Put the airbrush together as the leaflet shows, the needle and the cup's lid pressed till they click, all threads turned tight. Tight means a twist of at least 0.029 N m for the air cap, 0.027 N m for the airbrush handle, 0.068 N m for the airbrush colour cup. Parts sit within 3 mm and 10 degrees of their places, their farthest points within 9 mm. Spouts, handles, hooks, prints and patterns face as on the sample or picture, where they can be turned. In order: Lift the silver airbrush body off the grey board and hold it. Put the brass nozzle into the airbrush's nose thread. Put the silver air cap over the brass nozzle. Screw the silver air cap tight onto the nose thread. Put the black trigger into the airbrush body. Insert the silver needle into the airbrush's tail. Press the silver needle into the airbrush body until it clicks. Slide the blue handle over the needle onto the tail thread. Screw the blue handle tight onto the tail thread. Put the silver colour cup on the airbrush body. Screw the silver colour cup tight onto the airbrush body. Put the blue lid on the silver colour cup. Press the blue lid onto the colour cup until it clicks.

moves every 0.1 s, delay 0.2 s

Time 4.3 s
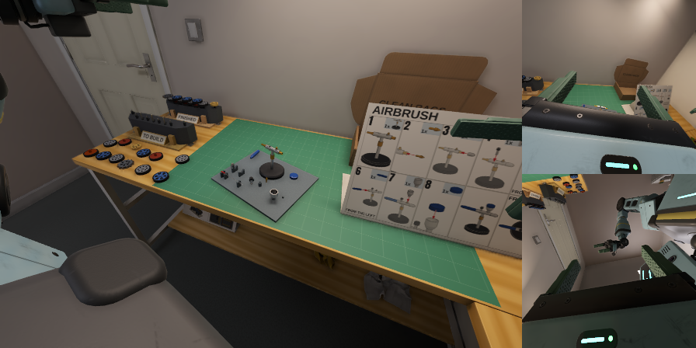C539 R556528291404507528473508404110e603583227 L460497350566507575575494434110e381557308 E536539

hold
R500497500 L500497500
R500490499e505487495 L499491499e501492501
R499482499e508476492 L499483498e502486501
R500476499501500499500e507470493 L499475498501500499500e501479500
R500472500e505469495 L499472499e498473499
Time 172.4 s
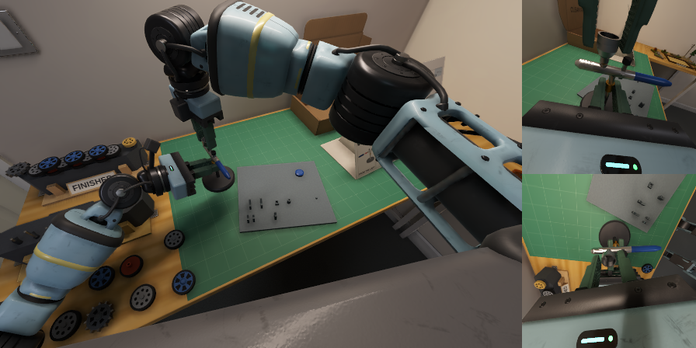C550 R470581341500600500577500437030e542535313 L477596339581521554555499417014e398604242 E489550

R500500500500446501500
R500500499500446501500
R501500499500446500500
R500500500500448500500
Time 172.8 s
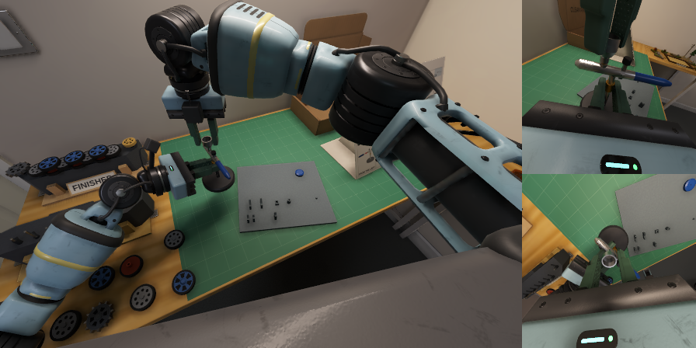C550 R470581341500600500597500524030e542536313 L477596339581521554555499417014e398604242 E489550

R500500500500455500500
R500499500500466500500
R500499499500481500500
R500500499500494500500
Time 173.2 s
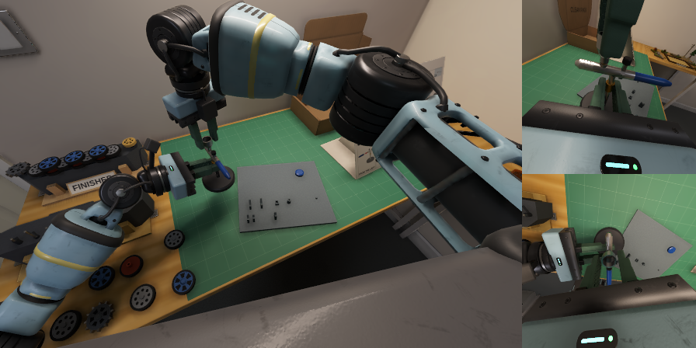C550 R470581341500600499563501578030e542536313 L477596339581521554555499417014e398604242 E489550

hold
hold
R500499500500514500492
R500499500500529500500
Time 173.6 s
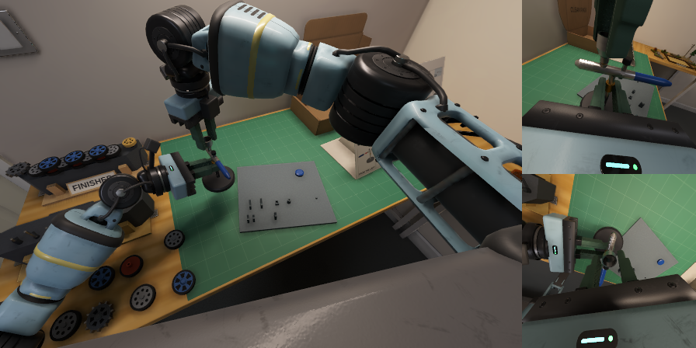C550 R470581341500600499548501588030e542536313 L477596339581521554555499417014e398604242 E489550

R500500499500541500500
R500500499500549500500
R500500500500553499500
R500500500500554499500
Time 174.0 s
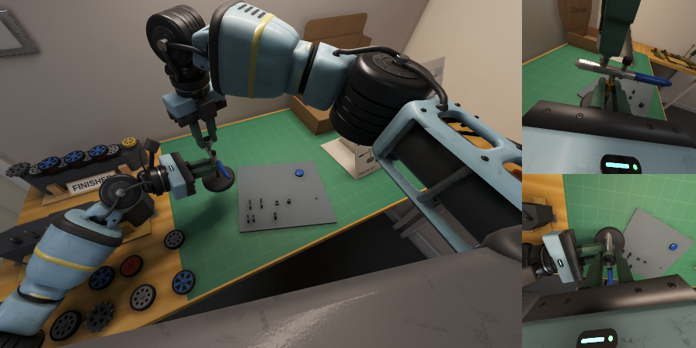C550 R470581341500600499583501555023e542536313 L477596339581521554555499417014e398604242 E489550

R500500499500555500500 L500498499500500500500
R500499499500555500500
R500499500500554500500 L500498500
R500500500500554499500
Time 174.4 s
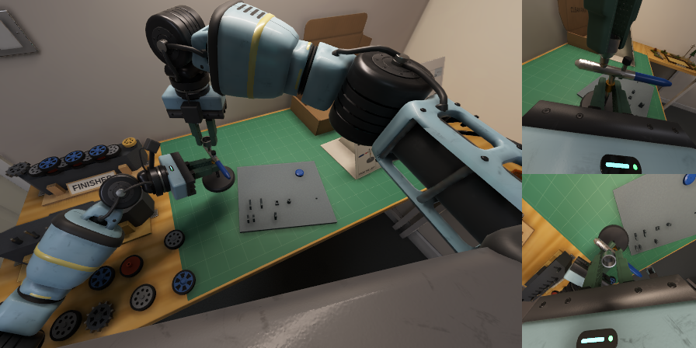C550 R470581341500600499597500477023e542536313 L477596339581521554556499417014e398604242 E489550

R500500500500554499500
R500500499500553500500
R500499499501554500500
R500500499500554500500
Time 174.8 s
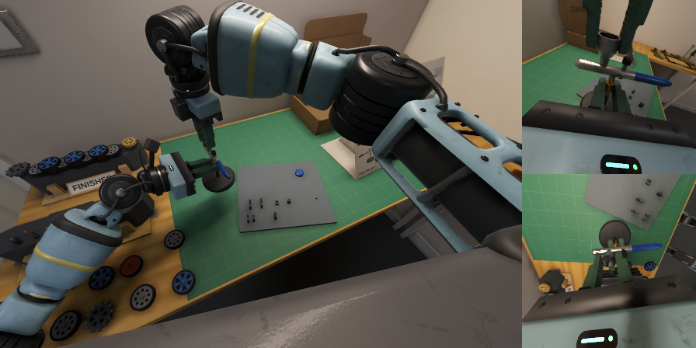C550 R470581341500600499558499419023e541536313 L477596339581521554555499417014e398604243 E489550

R500500500500554500500
R500500500500554500500
R500499500500554500500
R500499500500555500500
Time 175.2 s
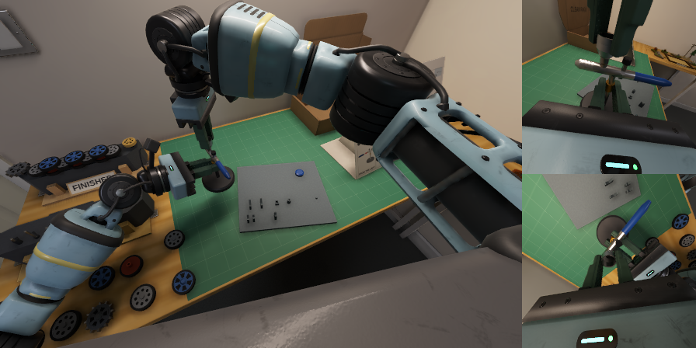C550 R470581341500600500471500404023e542535313 L477596339581521554556499417014e398604243 E489550

R500500499500554500500
R500500499500554500500
R500500500500554500500
R500500500500554500500
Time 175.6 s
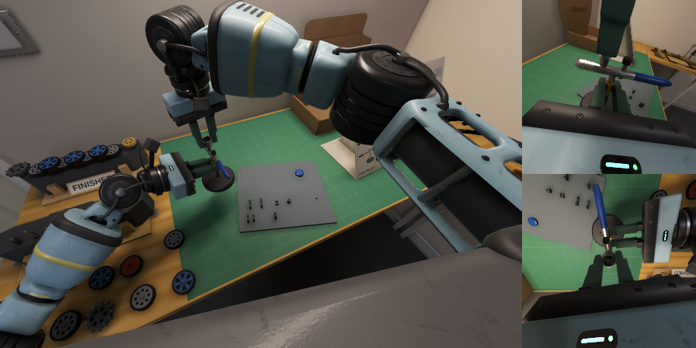C550 R470581341500600500415500448023e542535313 L477596339581521554555499417014e398604243 E489550

R500500500500554500500
R500499500500554500500
R500499500500554500500
R500500499501554500500
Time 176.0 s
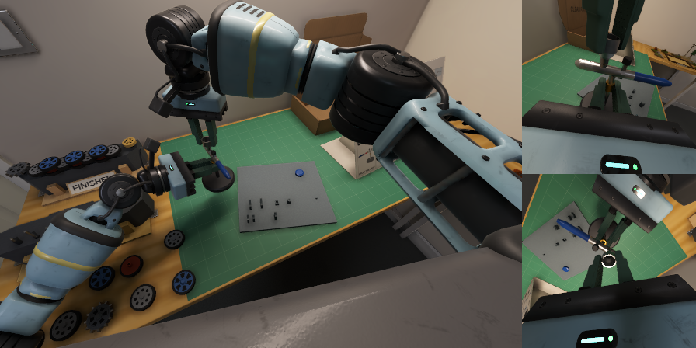C550 R470581341500600499407500537023e542535313 L477596339581521554556499417014e398604243 E489550

R500500499501554500500
R500500500500553500500
R500500500500545500500
R500500500500532500507
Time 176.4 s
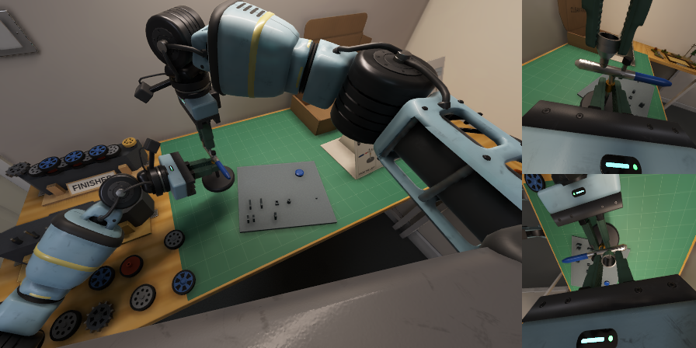C550 R470581341500600500464500593023e542535313 L477596339581521554556500417014e398604243 E489550

R500500500500506500500
R500499500501479500500
R500499499501460500500
R500500499500451500500
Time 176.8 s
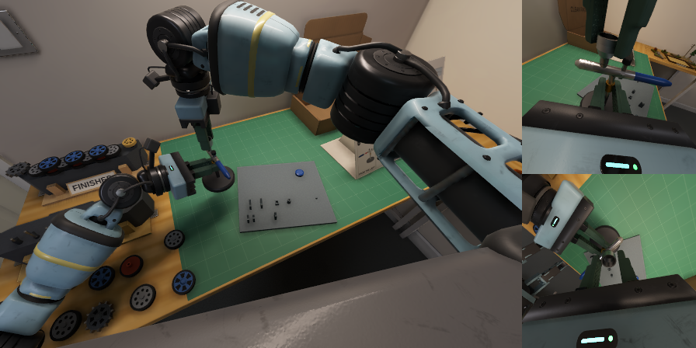C550 R470581341500600499490501600030e542535313 L477596339581521554555499417014e398604243 E489550

R500500500500447500500
R500500500500446500500
R500500500500446500500
R500500499500446500500
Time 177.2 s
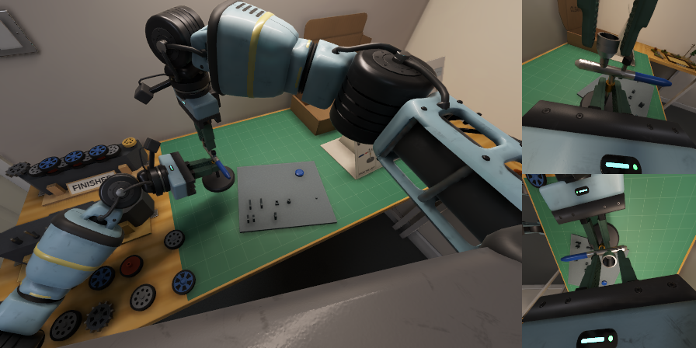C550 R470581341500600500433500574030e542535313 L477596339581521554555499417014e398604243 E489550

R500500499500445501500
R500500500500446501500
R500499500500446500500
R500499499500445500500
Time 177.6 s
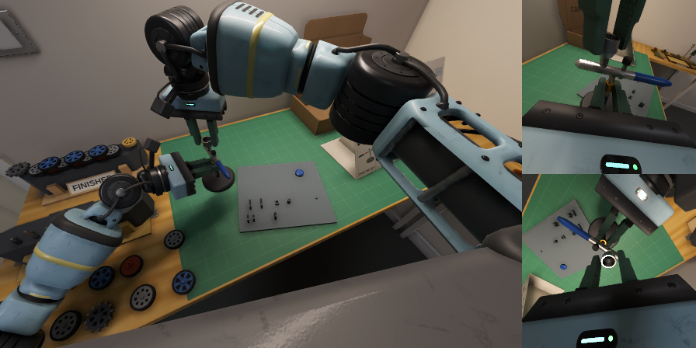C550 R470581341500600500400500491030e542535313 L477596339581521554555499417014e398604243 E489550

R500500499500446500500
R500500500500446500500
R500500500500446500500
R500500499500446501500
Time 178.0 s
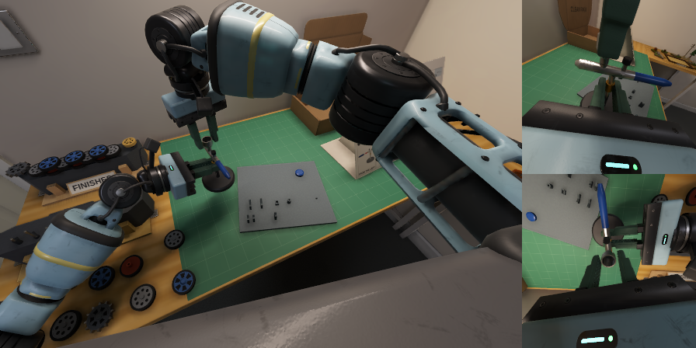C550 R470581341500600500439500421030e541535313 L477596339581521554555499417014e398604243 E489550

R500500499500447501500
R501499500500447500500
R501499500500446500500
R500500499500446500500
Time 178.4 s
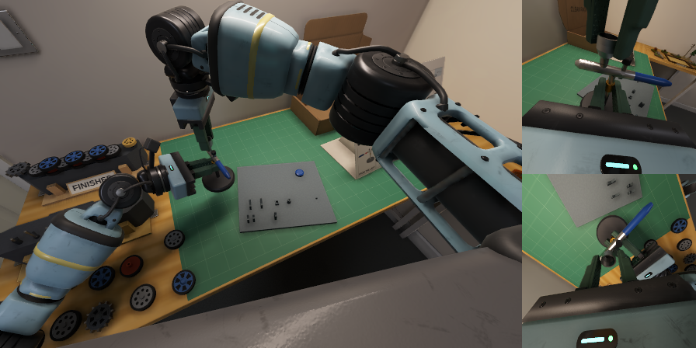C550 R470581341500600500516500401030e542536313 L477596339581521554555499417014e398604243 E489550

R500500499500446500500
R500500499500446500500
R500500500500446501500
R500500500500447501500
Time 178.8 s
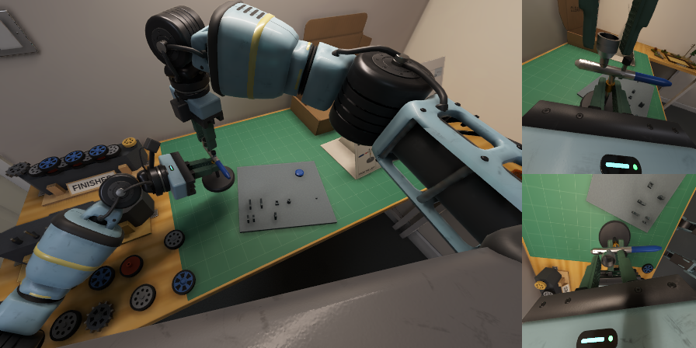C550 R470581341500600500583500445030e542536313 L477596339581521554555499417014e398604243 E489550

R501500500500446500500
R501500499500445500500
R500500499500445500500
R500499500500447500500
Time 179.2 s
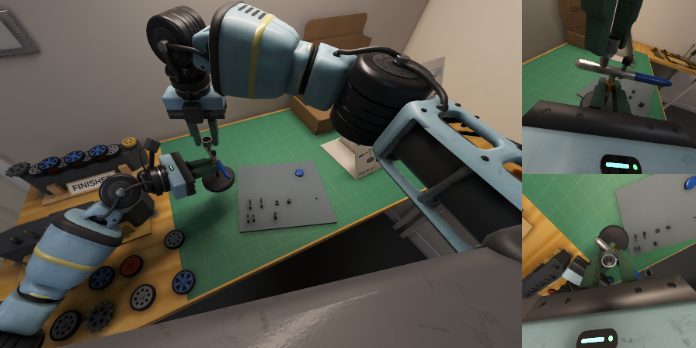C550 R470581341500600500599500512030e542536313 L477596339581521554555499417014e398604243 E489550

R500499500500455500500
R500500500500466500500
R500500500500480500500
hold
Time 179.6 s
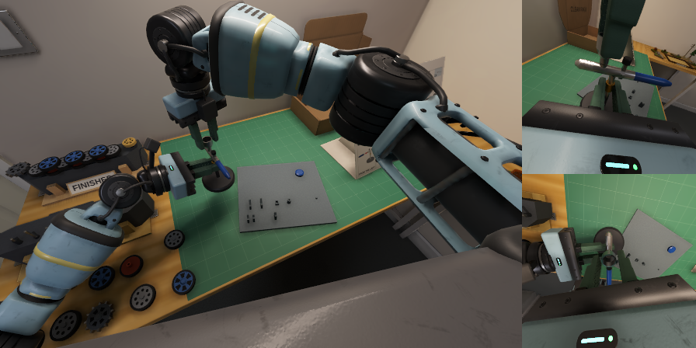C550 R470581341500600499563501578030e542536313 L477596339581521554555499417014e398604243 E489550

hold
hold
R500500499500514500491
R500500499500529500500
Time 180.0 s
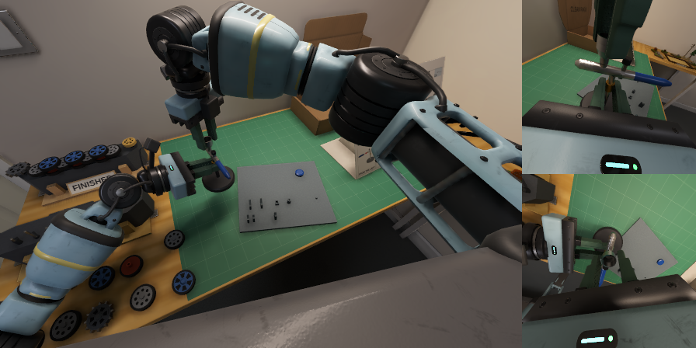C550 R470581341500600499548501588030e542536313 L477596339581521554555499417014e398604243 E489550

R500500499500541500500
R500500499500550500500
R500500499500554500500
R500500500500554499500
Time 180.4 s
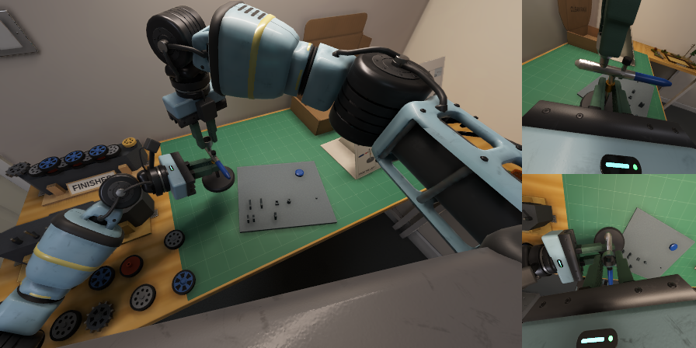C550 R470581341500600499583500555023e542536313 L477596339581521554555499417014e398604243 E489550

R500500500500554499500
R500500500501554500500
R500500499501554500500
R500500499500555500500
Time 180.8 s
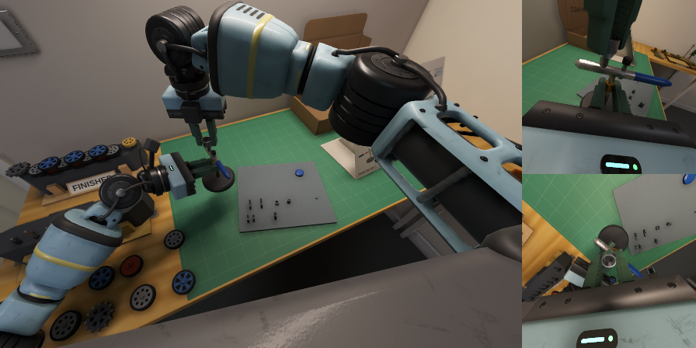C550 R470581341500600499597500477023e542536313 L477596339581521554555499417014e398604243 E489550

R500500500500554500500
R500500500500554500500
R500500500500554500500
R500500500500554500500
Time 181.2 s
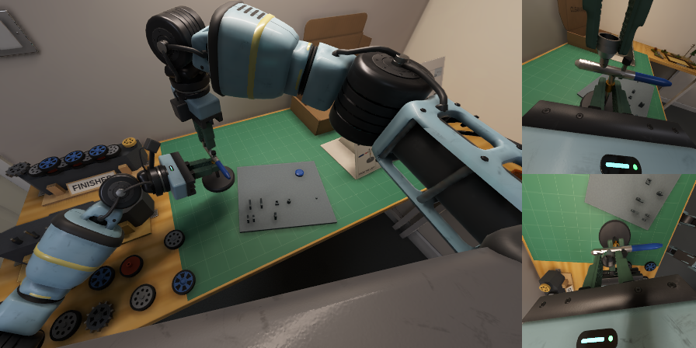C550 R470581341500600500549500413023e542536313 L477596339581521554555499417014e398604243 E489550

R500500500500554499500
R500500499500554499500
R500500499501554500500
R500500499501554500500
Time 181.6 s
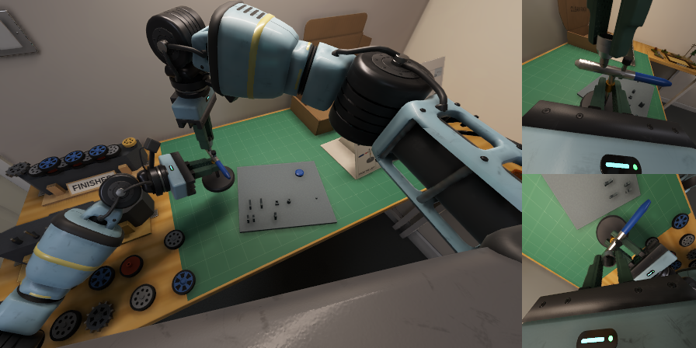C550 R470581341500600499480499402023e541536313 L477596339581521554555499417014e398604243 E489550

R500500500500555500500
R500500500500554500500
R500500500500555499500
R500500499500554499500
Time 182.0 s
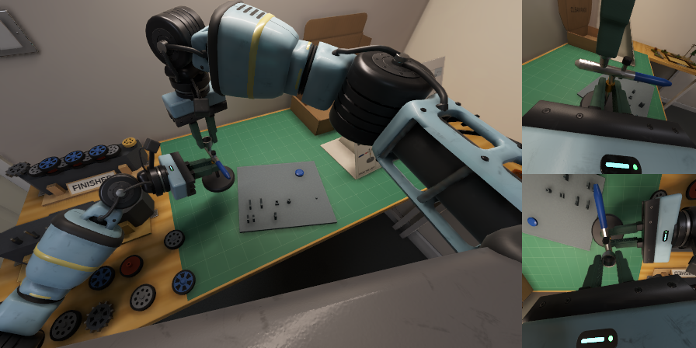C550 R470581341500600499410500457023e542536313 L477596339581521554556499417014e398604243 E489550

R500500499500553500500
R500500499500554500500
R501500500500555500500
R500500500500554500500
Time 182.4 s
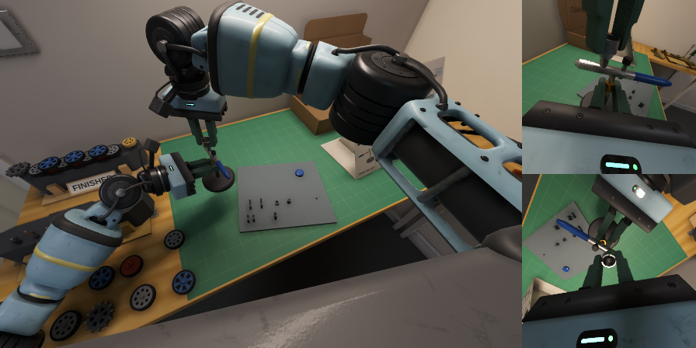C550 R470581341500600499404500527023e542535313 L477596339581521554556499417014e398604242 E489550

R500500500500554499500
R500500499500553499500
R500500499500545500500
R500500499500532500507
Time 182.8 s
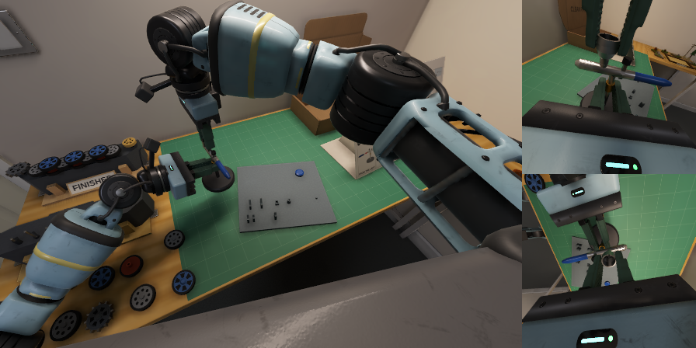C550 R470581341500600499464501593023e542535313 L477596339581521554556499417014e398604242 E489550

R500500500500506500500
R500499500500479500500
R501499500500460500500
R501500500500450500500
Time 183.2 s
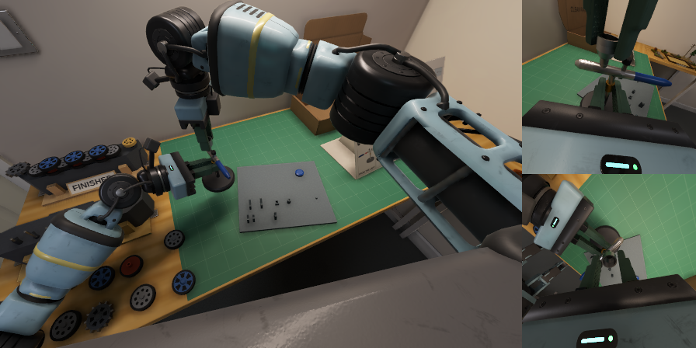C550 R470582341500600499492501600030e542535313 L477596339581521554555499417014e398604243 E489550

R500500500500447501500
R499500499500446501500
R500500499501446500500
R500500499501446500500
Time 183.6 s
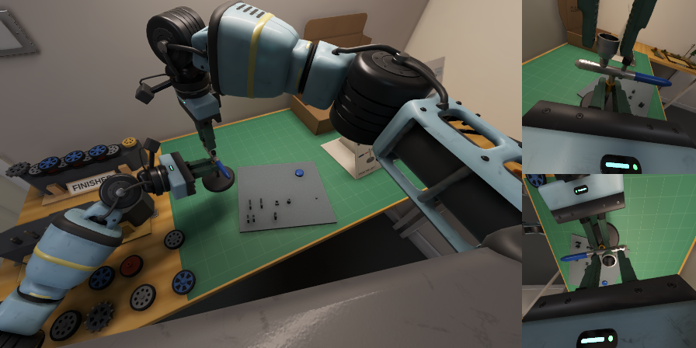C550 R470581341500600499434501575030e542535313 L477596339581521554555499417014e398604243 E489550

R500499500500446500500
R500499500500446500500
R500500500500446500500
R500500499500446500500
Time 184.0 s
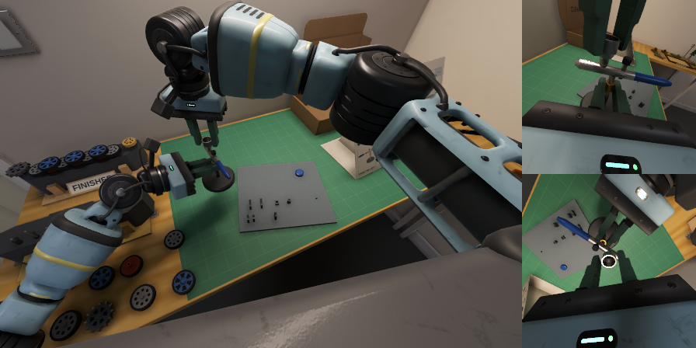C550 R470581341500600500400500492030e541535313 L477596339581521554555499417014e398604243 E489550

R500500499500446500500
R500500500500446501500
R500500500499446501500
R500499499500445500500
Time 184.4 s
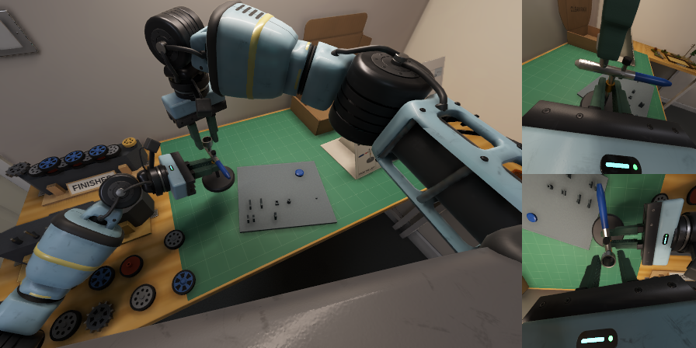C550 R470581341501600500438500422030e542536313 L477596339581521554555499417014e398604243 E489550

R500499499500447500500
R500500500500446500500
R500500500500446500500
R500500499500445501500
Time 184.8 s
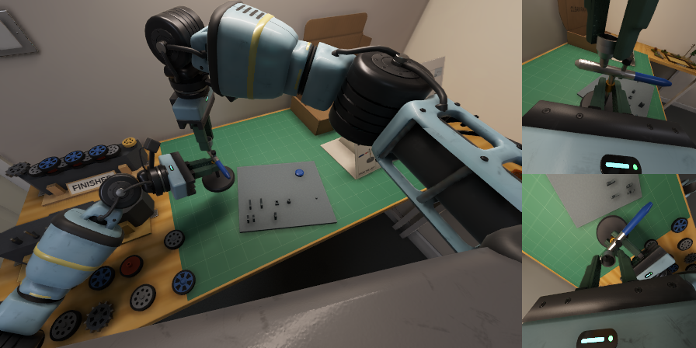C550 R470581341500600500505500400030e542536313 L477596339581521554555499417014e398604243 E489550

R500499499500446501500
R501500500500447500500
R501500500500446500500
R500500499500446500500
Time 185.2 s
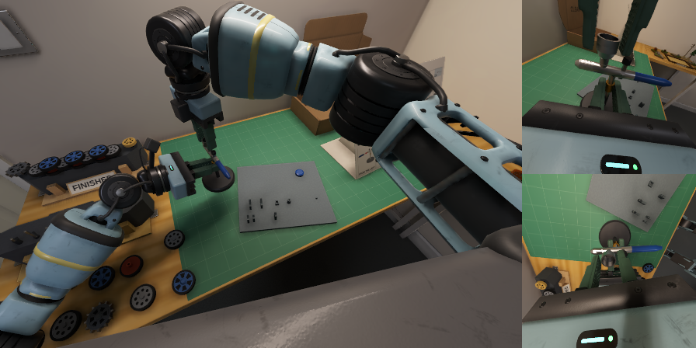C550 R470581341500600500583500444030e542536313 L477596339581521554555499417014e398604243 E489550

R500500499500445500500
R500500500500446500500
R500500500500446500500
R500499500500448500500
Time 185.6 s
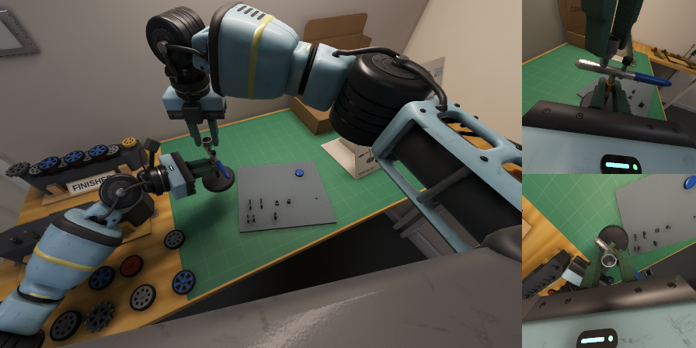C550 R470581341500600500597500522030e542536313 L477596339581521554555499417014e398604243 E489550

R500499499500454500500
R500500499500465501500
R501500500500481501500
R501500500500494500500
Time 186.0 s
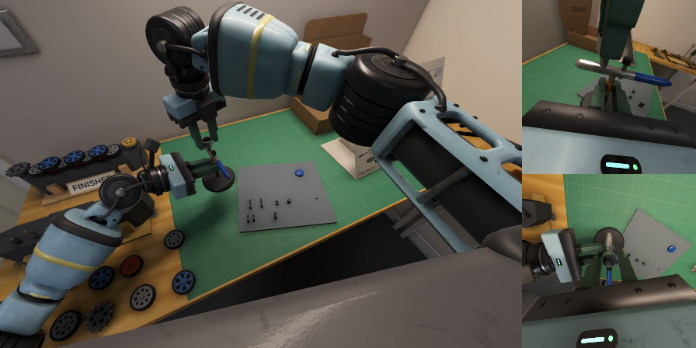C550 R470581341500600500558500581030e542536313 L477596339581521554555499417014e398604243 E489550

hold
hold
hold
R500499500500514500491
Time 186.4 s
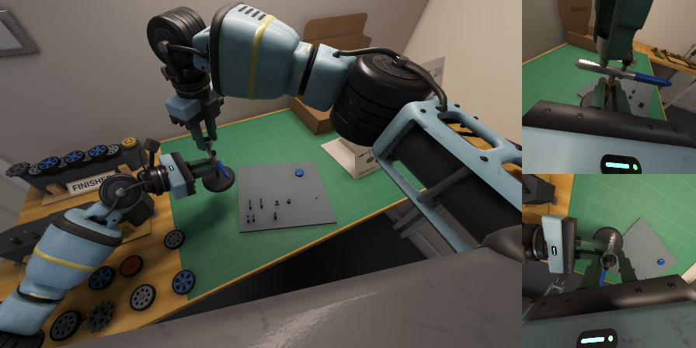C550 R470581341500600499549501587030e542536313 L477596339581521554555499417014e398604243 E489550

R500500500500529500500
R500500499500541500500
R500500499500549500500
R500500499500553499500
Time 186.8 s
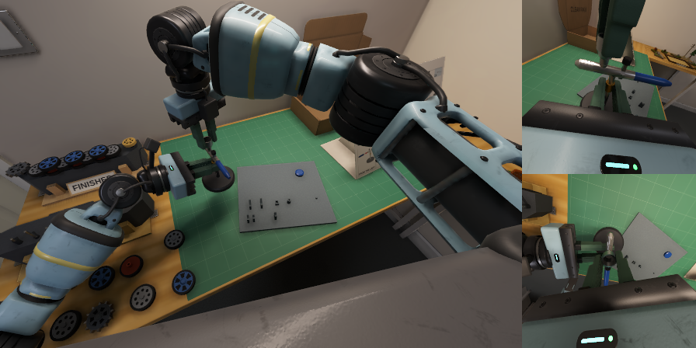C550 R470581341500600500572501569024e542536313 L477596339581521554555499417014e398604243 E489550

R500500500500554499500
R500500500500554500500
R500500500500555500500
R500500499500554500500
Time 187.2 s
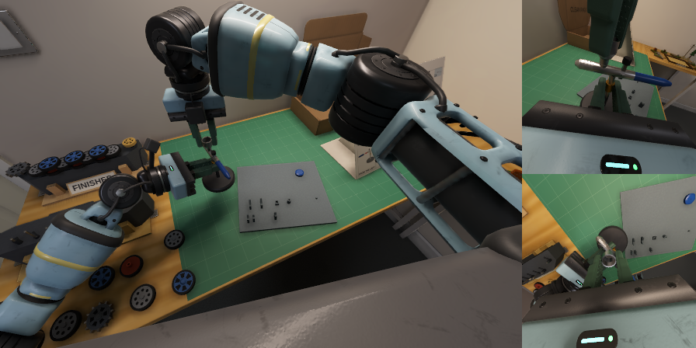C550 R470581341500600500600500507024e542536313 L477596339581521554555499417014e398604243 E489550

R500500499500553500500
R500500499500554500500
R500500500500554500500
R500500500500555500500
